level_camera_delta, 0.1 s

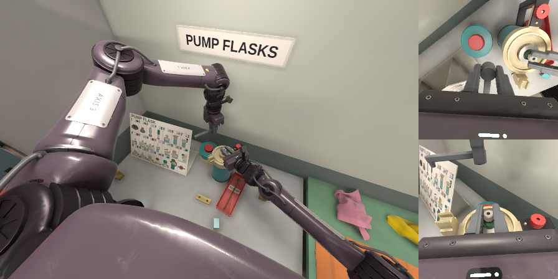R 77 575 407, -45 34 83, 88 -1 48, 15. L 19 517 492, 0 100 1, 48 1 -87, 25. Camera 847, 0 77 63, 100 0 0

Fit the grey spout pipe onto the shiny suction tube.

R500514499499500500493 L500500500500500500492
